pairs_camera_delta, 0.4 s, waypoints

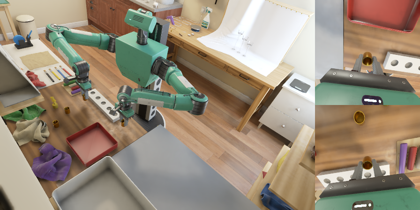R -462 -59 1233, -15 73 67, -69 -56 45, 29. L -194 97 1116, -15 73 67, -70 -56 45, 29. Base. Camera 1727, 14 -73 -67

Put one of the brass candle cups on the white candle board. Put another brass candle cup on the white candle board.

R: position x=+15 y=-48 z=+37 rotation rx=+0.2 ry=+0.0 rz=+0.0 grip=-6 | L: position x=-42 y=-56 z=+39 rotation rx=+0.0 ry=+0.1 rz=+0.0 grip=-6 | base forward=+0 left=+0 turn_left=+0.0
